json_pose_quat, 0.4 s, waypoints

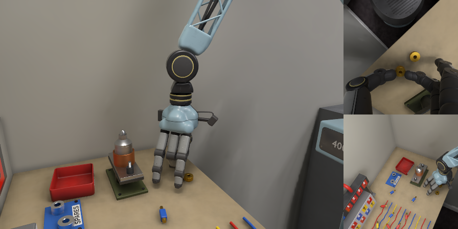R 476 -285 30, 2 3 -100, 58 81 3, 18, tips 0 -22 159, 30 95 176, 0 19 161, -30 95 176. Camera 666 325 368, -25 -92 -29, -97 26 0
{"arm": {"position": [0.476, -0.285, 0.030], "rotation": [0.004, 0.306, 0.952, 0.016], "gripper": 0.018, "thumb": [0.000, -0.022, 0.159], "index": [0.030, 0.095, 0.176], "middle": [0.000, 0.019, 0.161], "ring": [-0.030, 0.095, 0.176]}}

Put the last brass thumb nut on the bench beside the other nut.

{"arm": {"position": [0.476, -0.286, 0.016], "rotation": [0.005, 0.307, 0.952, 0.014], "gripper": 0.020, "thumb": [0.000, -0.023, 0.159], "index": [0.030, 0.096, 0.176], "middle": [0.000, 0.020, 0.161], "ring": [-0.030, 0.096, 0.176]}}
